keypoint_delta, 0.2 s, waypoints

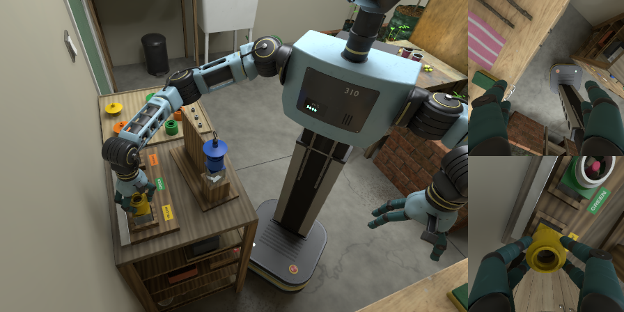R -259 751 484, 0 100 0, 64 0 77, 39, tips 19 -27 130, 19 28 131, -19 27 131, -19 -27 131. L 413 555 294, 0 100 0, -84 0 54, 112, tips 19 66 131, 19 -66 131, -19 -66 131, -19 66 131. Base. Camera 1708, 4 74 68, 100 -5 0

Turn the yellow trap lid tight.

R500500499495501538505501465t499514497i500477493m500478493r500521493 L500500500 B500500500
